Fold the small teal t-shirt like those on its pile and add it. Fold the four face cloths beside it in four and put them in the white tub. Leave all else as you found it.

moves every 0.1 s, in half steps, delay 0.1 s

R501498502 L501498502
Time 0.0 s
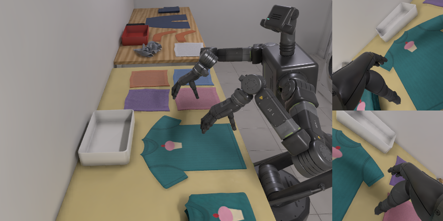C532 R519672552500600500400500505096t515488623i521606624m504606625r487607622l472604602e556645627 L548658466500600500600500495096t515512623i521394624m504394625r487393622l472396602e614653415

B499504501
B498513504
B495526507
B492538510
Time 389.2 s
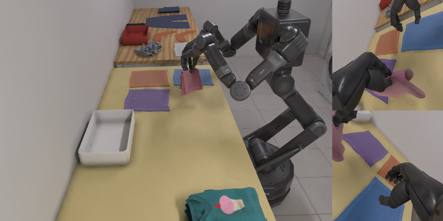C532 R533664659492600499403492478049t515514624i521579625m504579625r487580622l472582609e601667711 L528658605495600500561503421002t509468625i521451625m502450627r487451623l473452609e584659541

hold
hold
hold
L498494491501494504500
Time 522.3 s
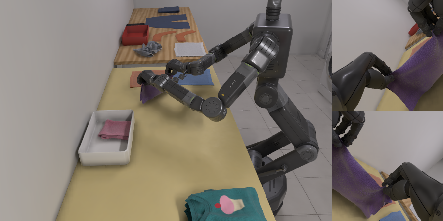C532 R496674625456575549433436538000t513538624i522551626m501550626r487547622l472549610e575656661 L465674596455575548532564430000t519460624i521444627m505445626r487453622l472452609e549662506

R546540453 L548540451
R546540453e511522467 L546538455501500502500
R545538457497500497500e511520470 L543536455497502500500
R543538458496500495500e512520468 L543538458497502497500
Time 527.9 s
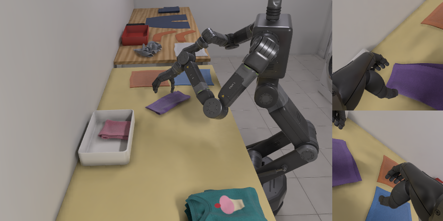C532 R524667645485599501401485506050t515514624i521579626m504580625r488580622l472582609e603649701 L492678583492600500600508497070t514496625i521411626m504411625r488410622l472409609e553671522

R504486536499490498500 L508502519502464496500
R504486536499492498500 L508504519503464497500e495498549
R504488536500492497500 L508506519500462497500
R503488534500492497500 L508508522500462497500
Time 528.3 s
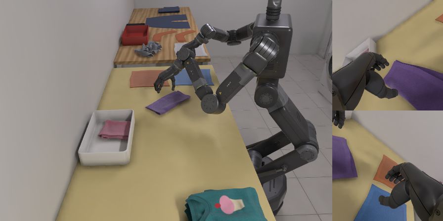C532 R524664653487599499401487500050t515514624i521579626m504580625r488580622l472582609e608645707 L493678587495600499597505523070t514496625i521411626m504411625r488410622l472409609e552671533

R505490533500492497500 L507510523500462497500e527512577
R503488531500492497500 L508512522503464497500e552520598
R503490529502492499500 L513516521502464496500e560518601
R503492529502492499500 L511516519500464497500e548506590
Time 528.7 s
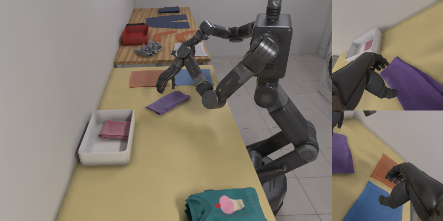C532 R525663659489599499401489495050t515514624i521579626m504580625r488580622l472582609e612641710 L494680592497600499590503544070t514496625i521411626m504411625r488410622l472409609e556673548

R504494523500492497500 L510514518500466497500e537496574
R501492520499494498500 L509514516500470497500e529492562
R502494514500496500500 L505510512502476499500e521492546
R502496509502496499500 L504508507500482500500e514494532
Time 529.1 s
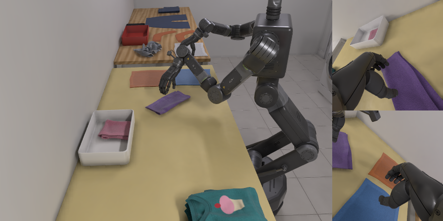C532 R525662665491600499401491489050t515514624i521579626m504580625r488580622l472582609e615639713 L496683596500600500576500565070t514496625i521411626m504411625r488410622l472409609e564673564

R503498503 L503502503500490500500
hold
hold
hold
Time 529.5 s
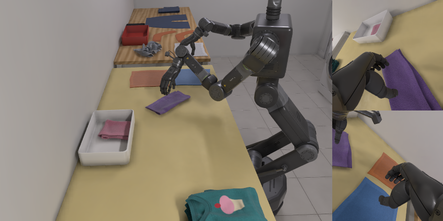C532 R525661667492600499401491487050t515514624i521579626m504580625r488580622l472582609e616638713 L497685598501600500569500573070t514496625i521411626m504411625r488410622l472409609e566672568

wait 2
R500496497 L502498496
R500496494 L500500494
L500500494
hold
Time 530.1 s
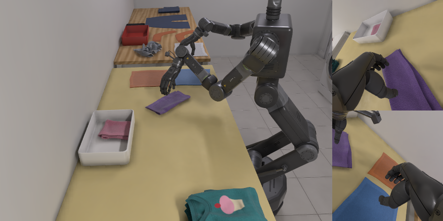C532 R525661667492600499401492487050t515514624i521579626m504580625r488580622l472582609e616638713 L497685598500600500569500573070t514496625i521411626m504411625r488410622l472409609e566672568

hold
L502506499
L500518497e498506486
L499532496e495508475
L498538494501502502500e493510467
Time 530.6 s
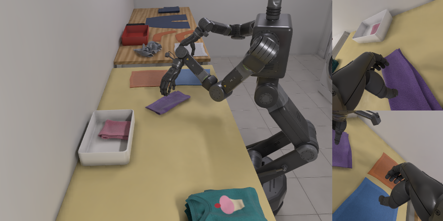C532 R525661667492600499401491487050t515514624i521579626m504580625r488580622l472582609e615638713 L497687597501600500569500572070t514496625i521411626m504411625r488410622l472409609e566673567

L499542496e493510467
L500540497e491508468
L500532497e492504475
L499520496e493502482
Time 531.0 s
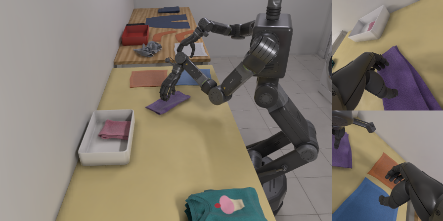C532 R525661667492600499401492487050t515514624i521579626m504580625r488580622l472582609e615638713 L496695597500600500570500572070t514496625i521411626m504411625r488410622l472409609e565674561

L500510497
hold
hold
hold
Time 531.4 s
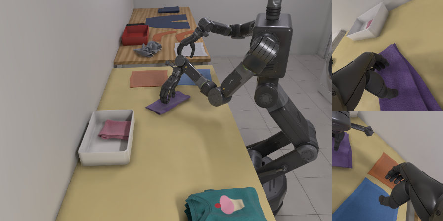C532 R525661667492600499401492487050t515514624i521579626m504580625r488580622l472582609e616638713 L496698597500600500569500572070t514496625i521411626m504411625r488410622l472409609e564675558

L502502499
L502510499
L500516497
L500518497
L500516497
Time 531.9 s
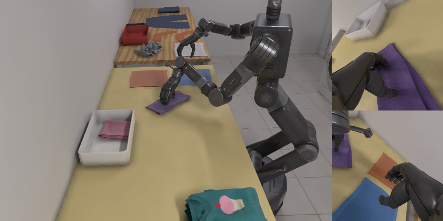C532 R525661667492600499401492487050t515514624i521579626m504580625r488580622l472582609e616638713 L496701597500600500570500572070t514496625i521411626m504411625r488410622l472409609e564675558

L502512499m500501500r500501500l500501500
L502510499t501492500i500504500m500503500r500505500l500505501
Lt501483500i500509500m500505500
Lt502480499i500511500m500506500r500505500
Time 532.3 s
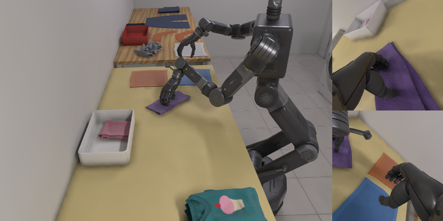C532 R526661667491600499401491487050t515514624i521579626m504580625r488580622l472582609e616638713 L496702597499600500569500572070t514496625i521411626m504411625r488411622l472411609e565675558

Lt501485499m500506500r500505500l500503500
Lt501492499i500507500m500507500r500508500l501507500
Li500507499m500508500r500510500l500510500
Lt500500499r500509500l500509500
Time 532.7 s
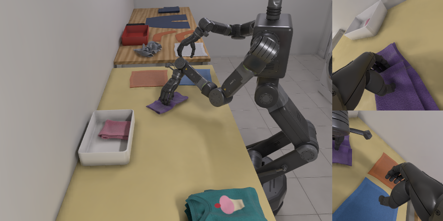C532 R526661667492600499401491487050t515514624i521579626m504580625r488580622l472582609e616638713 L496702597499600500569500572046t515480624i521420626m504418625r488418622l472416610e565675558

Lt500501500i500504500m500505500r500507500l500506500
Lr500505500l500504500
Lt500501501
Lt500500501i500502500m500502500l500502500
Lt501488498i500508499m500505500r500502500l500502500
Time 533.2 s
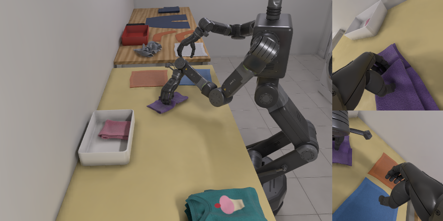C532 R525661667492600499401491487050t515514624i521579626m504580625r488580622l472582609e615638713 L496702597499600500569500572041t515480624i521425625m504424625r488429622l472427610e565675558

Lt502475493i500515497m500509499
Lt504464487i499521495m500512498r500502500l500502500
Lt503471488i499518495m500512497r500504500l500504500
L503506497t502480492i499515496m500510498r500505500l500506500
